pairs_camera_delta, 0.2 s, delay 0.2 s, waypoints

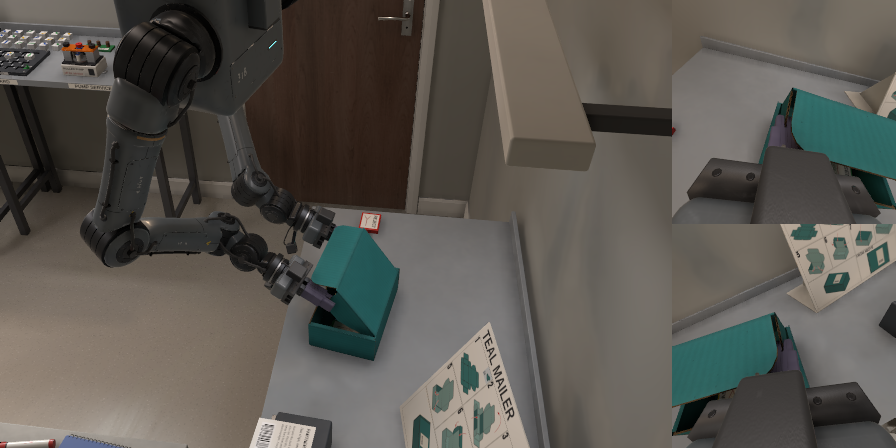R -15 173 1396, 85 53 0, -41 64 -65, 2. L 46 49 1545, 89 44 9, -20 57 -80, 2. Base. Camera 1169, 0 -77 -64

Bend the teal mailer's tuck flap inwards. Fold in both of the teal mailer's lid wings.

R: position x=-15 y=+20 z=+20 rotation rx=-6.3 ry=+7.0 rz=-10.8 grip=-1 | L: position x=-13 y=+17 z=+22 rotation rx=-3.2 ry=+10.2 rz=-9.4 grip=+20 | base forward=+0 left=+0 turn_left=+0.0
